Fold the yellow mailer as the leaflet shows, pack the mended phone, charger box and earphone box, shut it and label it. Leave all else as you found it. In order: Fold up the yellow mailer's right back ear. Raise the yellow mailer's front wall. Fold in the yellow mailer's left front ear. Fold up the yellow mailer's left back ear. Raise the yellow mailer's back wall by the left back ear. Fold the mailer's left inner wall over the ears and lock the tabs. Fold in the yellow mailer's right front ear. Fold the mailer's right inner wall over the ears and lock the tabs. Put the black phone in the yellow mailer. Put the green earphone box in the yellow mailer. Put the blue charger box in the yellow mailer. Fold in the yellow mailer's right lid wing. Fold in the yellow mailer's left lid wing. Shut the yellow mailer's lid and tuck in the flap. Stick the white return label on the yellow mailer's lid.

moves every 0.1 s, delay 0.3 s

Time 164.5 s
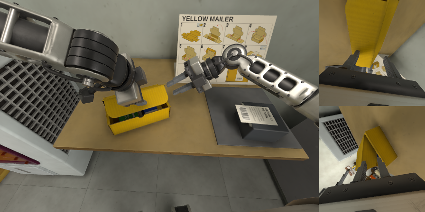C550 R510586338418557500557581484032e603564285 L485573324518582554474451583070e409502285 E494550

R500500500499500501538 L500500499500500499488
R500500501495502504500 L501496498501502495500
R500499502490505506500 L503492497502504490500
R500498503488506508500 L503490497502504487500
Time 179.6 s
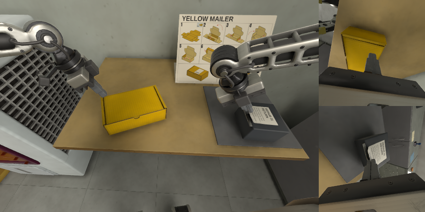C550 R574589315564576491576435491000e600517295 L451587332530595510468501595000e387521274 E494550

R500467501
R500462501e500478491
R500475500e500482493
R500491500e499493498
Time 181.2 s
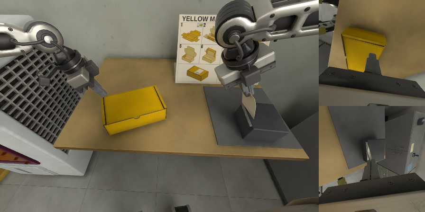C550 R564571317556583503582444510000e599507292 L451587332530595510468501595000e387521274 E494550

R473500503498484507500e493496503
R472500503498483505500e490494505
R471500504499482503500
R471500504499482503500
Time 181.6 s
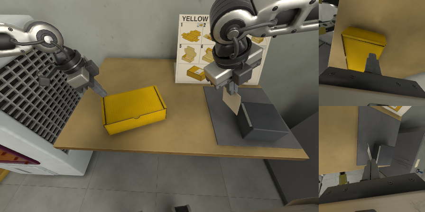C550 R552571319543589514583455532000e597507293 L451587332530595510468501595000e387521274 E494550

R472500503499482502500
R472501503499482502500
R472501503499482502500
R472501503500482502500
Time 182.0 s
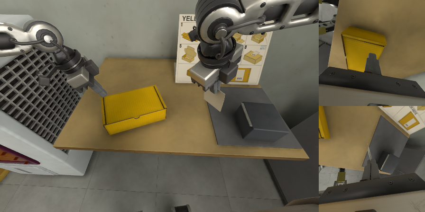C550 R539571320533592522574460554000e591505296 L451587332530595510468500595000e387521274 E494550

R472502503502482500500
R473502504504483499500
R473502504506483498500
R473503504506483498500e478495506
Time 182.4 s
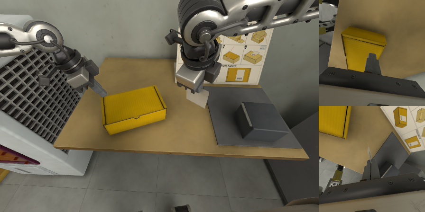C550 R527571322524592530557461573000e585505300 L451587332529595510468500595000e387521274 E494550

R474503504506483497500
R474503504506483498500
R473503504507483498500
R474503504508484499500
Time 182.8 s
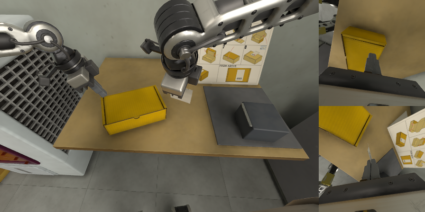C550 R515572323518589543535454581000e576504303 L451587332530595510468500595000e387521274 E494550

R475503504509485500500
R475503503510485500500
R475503503511485501500
R475503504511485502500
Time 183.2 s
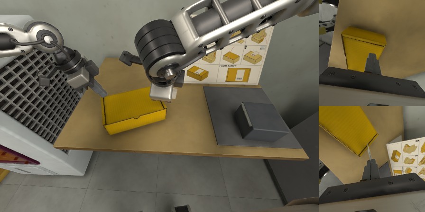C550 R504574325508583556513444582000e567504305 L451587332530595510468501595000e387521274 E494550

R476503504511485501500
R476503503511485501500
R475503502511486501500
R475503502511486501500
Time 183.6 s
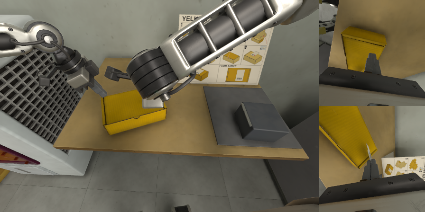C550 R493575327493572569496431572000e561505307 L451587332530595510468500595000e387521274 E494550

R481507502509489501500
R491516500504494501500
R499521498 L509502504
R502522495 L526505512
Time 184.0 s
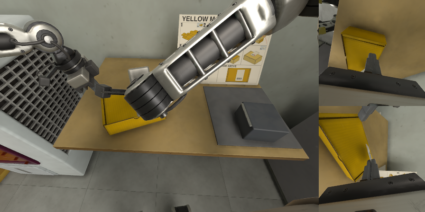C550 R482576328477560576483420558000e554506308 L451587332530595510468500595000e387521274 E494550

R503521494 L538507517e529499529
R503519494 L541508518500501500500e533498529
R502517495 L540507518
R501516496 L540507518500500500500
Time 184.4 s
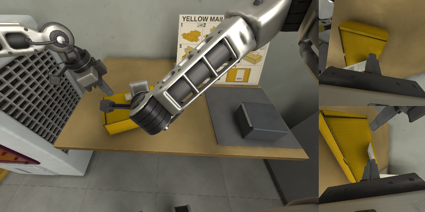C550 R481585327474559577482419556000e551512310 L458589336530595509468501595000e391522278 E494550

R501512498 L531506514
R500506499 L515503506
L502500501
hold
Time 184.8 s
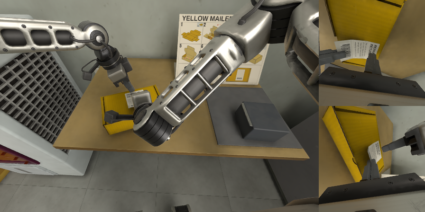C550 R482592325474559577482419556000e548517311 L476592343529595509469501595000e406522290 E494550

R500500500
hold
L500501500
L500507500
L500514500
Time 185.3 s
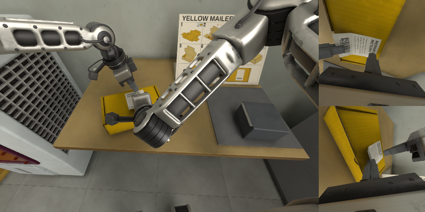C550 R482593325474559577482419556000e547518311 L477592344529595509468501595000e409522292 E494550

L500514500
L500510500
L500508500
R500500500 L500509500
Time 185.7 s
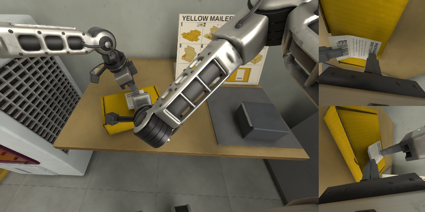C550 R482593325474559577482419556000e547518311 L477596344529595509468501595000e409524292 E494550

R499498502 L500510500
R499496503499500500512
R499496503
R499499503500500501500
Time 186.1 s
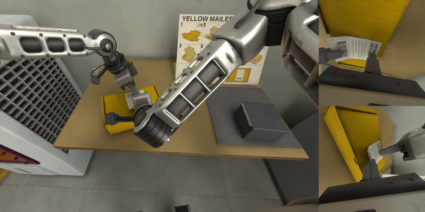C550 R482593325474558577482419555000e547518311 L477596344530595510468500595000e409525293 E494550

hold
R500500500
R502497495
R504493490
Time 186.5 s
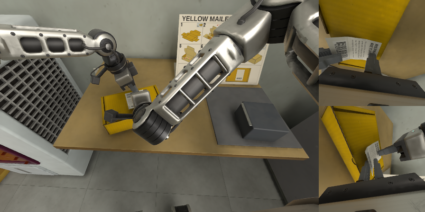C550 R482592326474558577482419556012e548517311 L477596344530595510468500595000e409525293 E494550

R506488482
R510482477 L498508501
R522478489 L499502500
R535475500 L500496497
